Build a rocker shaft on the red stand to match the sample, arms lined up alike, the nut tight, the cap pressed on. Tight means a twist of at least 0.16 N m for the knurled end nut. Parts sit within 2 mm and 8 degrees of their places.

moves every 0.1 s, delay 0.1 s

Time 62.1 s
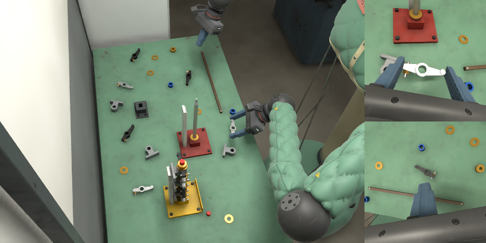C555 R521765530463590478449500586000e587660646 L549789446429570507510500600073e572704326

L477441495500492500500
L471440494500491501500
L469443493500492501500
L466445493500492500500
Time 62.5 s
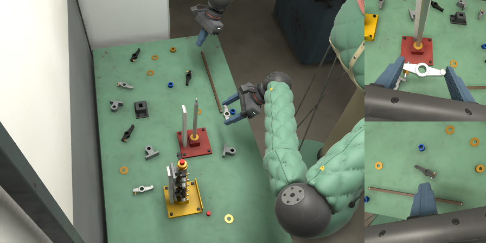C555 R521765530463590478449500586000e587660646 L539764444428570499499500600073e568691325

L463446493500492500500
L461450492500493501500e491465502
L460454492500493501500
L468467494500495500500
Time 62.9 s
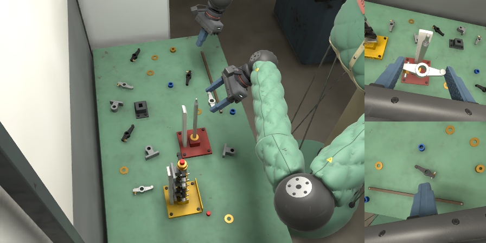C555 R521765530463590478449500586000e587660646 L523743442429570491488500599073e565677324

L477479495500496500500
L489492497
L496498498
hold
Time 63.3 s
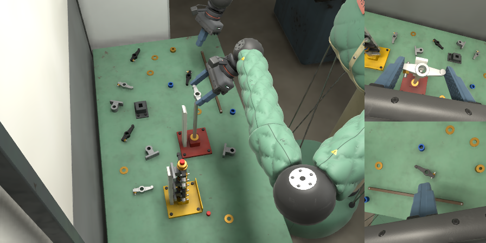C555 R521765530463590478449500586000e588660646 L513734440430570487482500598073e564670324

hold
hold
L502504500500501501500
L502509499
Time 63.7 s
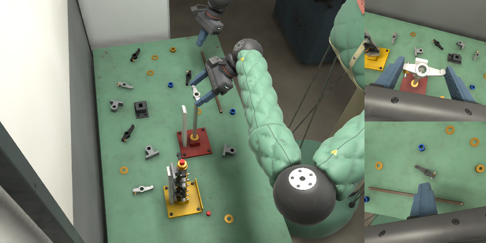C555 R521765530463590478449500586000e588660646 L513735440429569488483500598073e564671324

L502513499500501500500
L501514499
L501514499
L502515499
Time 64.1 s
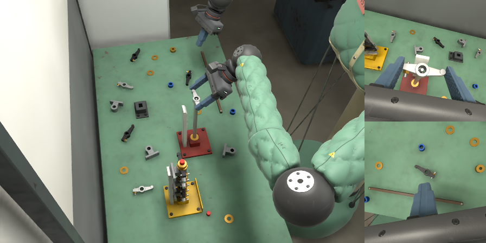C555 R521765530463590478449500586000e588660646 L513741440429569488483500599073e564674324

L502516499
L502518500
L501522500
L501527499
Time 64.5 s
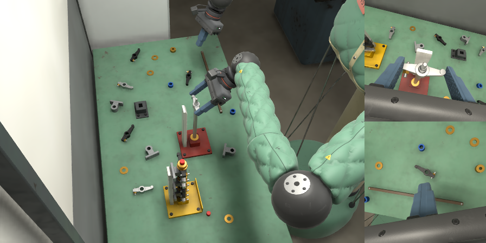C555 R521765530463590478449500586000e588660646 L513748440429569488483500599073e564678325

L501534498
L502542499
L502544500e500524510
L502545499
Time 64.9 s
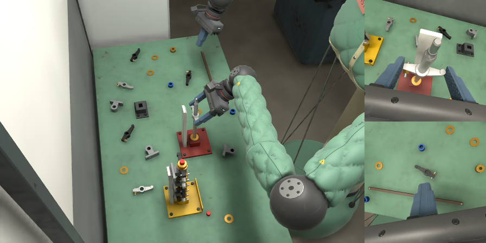C555 R521765530463590478449500586000e588660646 L513766440429569488483500599073e565689327

L501544499
L502545499
L502539500
L502530499
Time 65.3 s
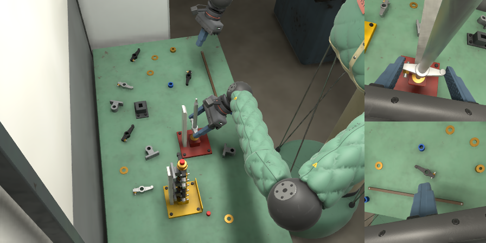C555 R521765530463590478449500586000e588660646 L513785440429569488483500599073e567699331

L501522499
L502516499
L501509499
L501504499500500500513e497501505
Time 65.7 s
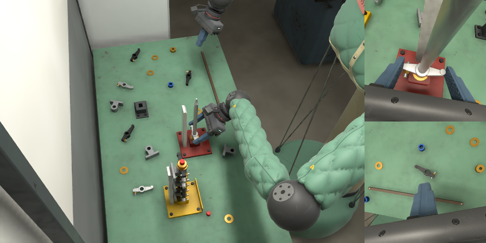C555 R521765530463590478449500586000e588660646 L513792440429569488484500599073e568703332

L501501499
hold
hold
hold
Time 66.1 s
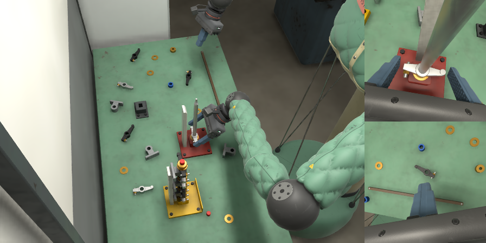C555 R521765530463590478449500586000e587660646 L513793440429569488484500599086e567703332

hold
L509492501
L516485502
L521485501500502500500
L524491497500504500460
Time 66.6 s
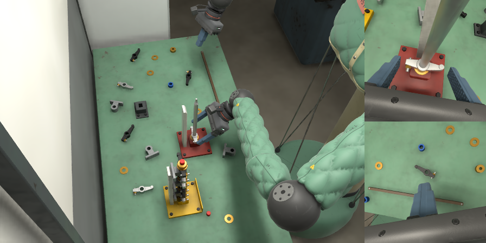C555 R521765530463590478449500586000e587660646 L518789440429570489485500599086e568702331

L536500489500508500460
L548507481500513500460e521494471
L556512476500517500477e528493465
L554513476500518500500e530492464
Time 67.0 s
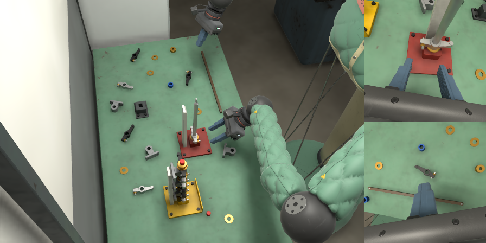C555 R521765530463590478449500586000e587660646 L535791434428569501501500600046e577700319

L543512481500516500500
L530509487500512500500e525500477
L515508494500508500500e520506485
L506508498500505500500e515509491
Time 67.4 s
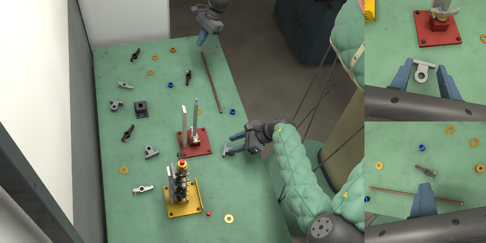C555 R521765530463590478449500586000e588660646 L548796428429570514519500598044e587700309

Le507506496
hold
L501499499
hold
L502500499
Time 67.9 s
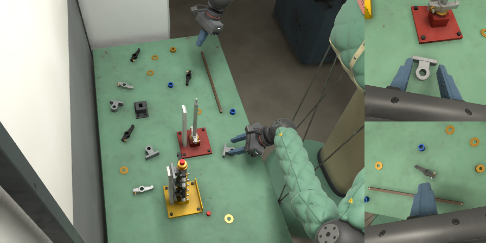C555 R521765530463590478449500586000e587660646 L548797428430569515521500598044e590702308

L501503499
L501507499500499500500
L501509499
L501509500
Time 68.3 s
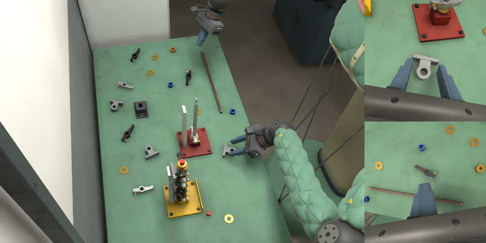C555 R521765530463590478449500586000e588660646 L549800428430570514520500598044e590703308

L501509500
L501509499
L501507499
L501505500500500500460
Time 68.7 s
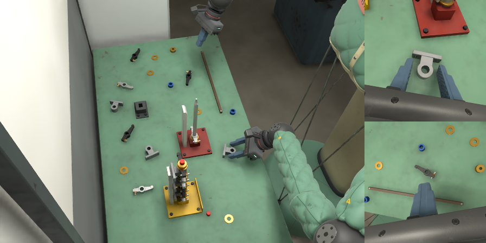C555 R521765530463590478449500586000e588660646 L548804428430570514520500598044e590706309

L501502500500500500460
L501500499501500500460
L501499499501500500466
hold
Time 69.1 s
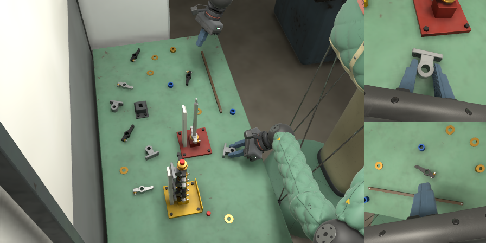C555 R521765530463590478449500586000e588660646 L548805428430569515520500598027e590707309

hold
L501497500
L501490500
L501480499
L500469497500499500500e496482495
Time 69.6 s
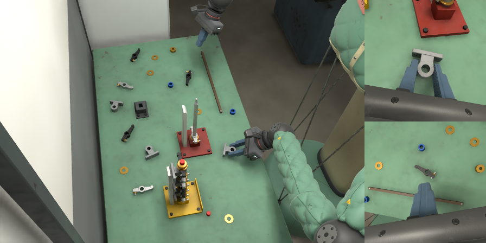C555 R521765530463590478449500586000e588660646 L548803428430570515520500598027e590706309

L497460495500497501500e494477494
L490449491500495501500
L485442488500494500500
L481438488500494500500
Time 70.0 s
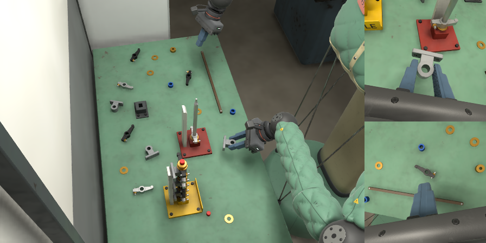C555 R521765530463590478449500586000e588660646 L546785425429569511515500599027e590697305

L479437488500493500500e494459492
L476437490500493500500
L473437492499492500500
L472439497499491500500
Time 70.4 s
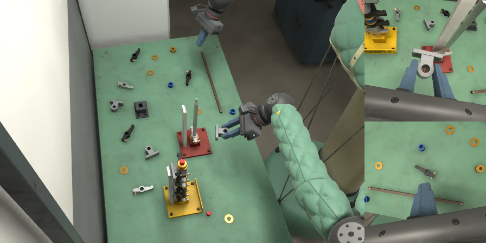C555 R521765530463590478449500586000e588660646 L534756421428570503504500600027e587677301

L470442502500491501500
L469448511500492501500e474471517
L469456519500492500500e467476526
L472468528500492500500e461486536
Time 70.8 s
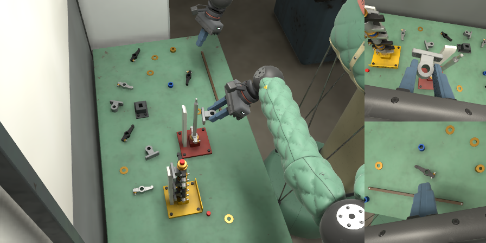C555 R521765530463590478449500586000e588660646 L521735425428570494492500600027e578665308

L478483532500493501500e462497539
L485496529500494501500
L491504522500496501500
L497507512500497500500
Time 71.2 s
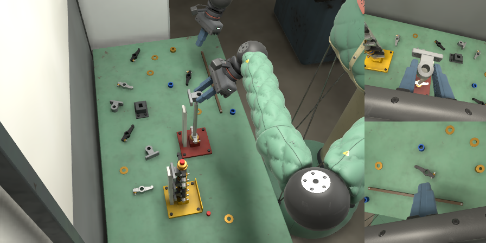C555 R521765530463590478449500586000e588660646 L514731436429570488484500599027e567664319

L500504505
L501501500
hold
hold
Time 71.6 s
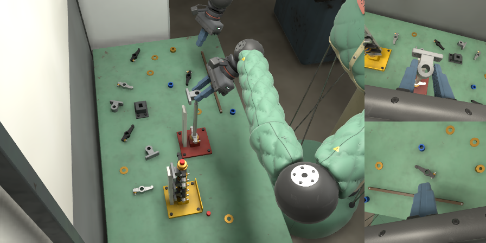C555 R521765530463590478449500586000e587660646 L513734439429570487482500598027e564667324

L501498500
hold
hold
L501504499
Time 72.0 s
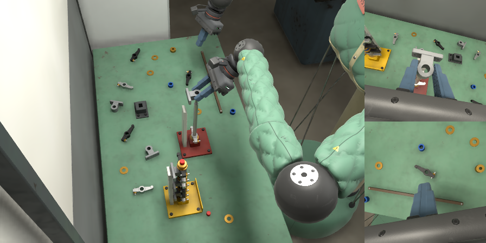C555 R521765530463590478449500586000e588660646 L513734439429570487482500598027e563667324

L502509499
L502513499
L502514499
L501515499
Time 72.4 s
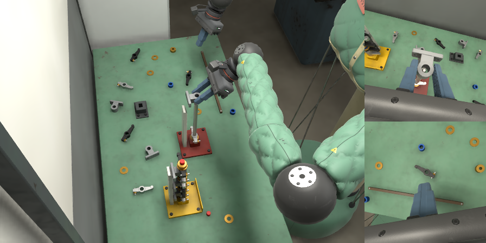C555 R521765530463590478449500586000e588660646 L513738439429570487482500598027e563669324

L501515499
L501514499
L502513499
L502513499
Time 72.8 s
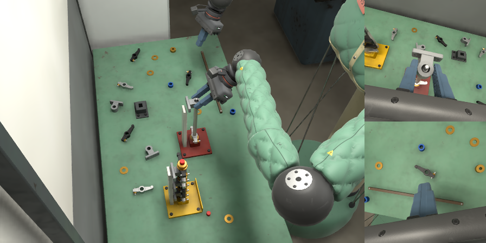C555 R521765530463590478449500586000e588660646 L513745439429570487482500598027e564674325

L502514499
L501520500
L501528500
L502539499
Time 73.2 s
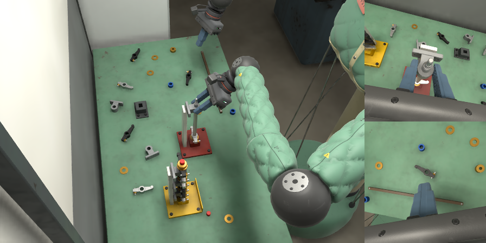C555 R521765530463590478449500586000e588660646 L513753439429570487482500598027e564677325

L502546499e500526509
L502550500e500528511
L502550500e500528512
L501542499
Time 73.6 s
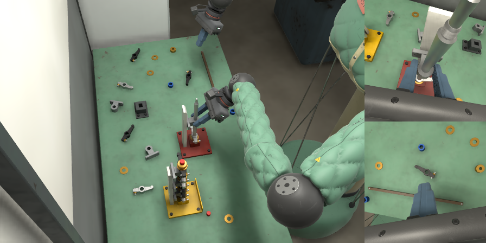C555 R521765530463590478449500586000e588660646 L513772439429570487482500598027e564688328

L502535499
L502525499
L502517499
L502510499
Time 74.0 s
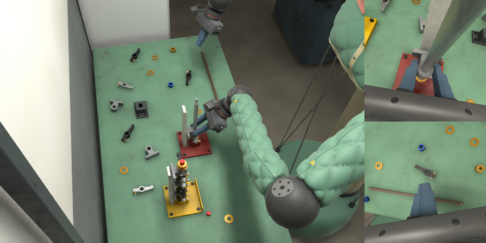C555 R521765530463590478449500586000e588660646 L513787439429569487482500598027e566698331

L501505500500500500513
L501501500
hold
hold
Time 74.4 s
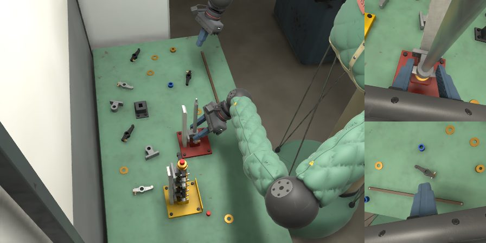C555 R521765530463590478449500586000e588660646 L513789439429570487482500598040e566699332

hold
hold
R494499494500500500540 L508492501
R486500487500501501540 L516485501
R475501479499505502540 L519482496501502498500
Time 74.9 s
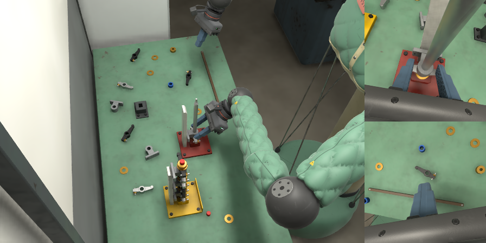C555 R519765529463590478449501586000e586660645 L515787439429570487482500598040e566699332

R467503473498509503540 L518485487501504496500
R459506468498513504540 L521484469501505494500e518476467
R454507464499516505540 L526483454501506493500e529467453
R452509461499519505539 L527481444501507492500
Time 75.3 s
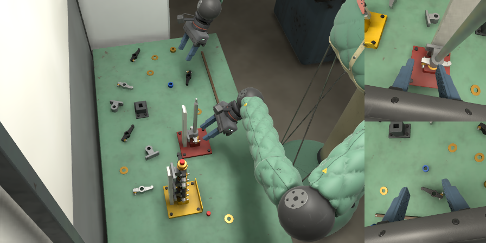C555 R501769516455588483466500594079e564664631 L525779428434575493489500599040e574688317

R454510460499520506500e447519449 L527483442501507491500
R454512459499521507500e448523443 L527482441501507491500
R454512458499522507500e451525439 L526483441500507492500
R456515457499522507500e454527434 L525484441500507492500
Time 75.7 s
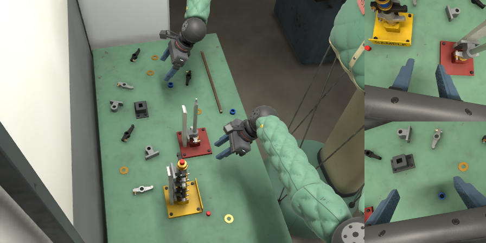C555 R484773501447584495490500600098e549670616 L534774407442581499498500600040e589677300

R457515456500522507500 L525485440500507492500
R461516455501522507500 L525487441500507493500
R464518454502521506500 L524487441499506493500
R467519453502520506500 L524487442499506493500
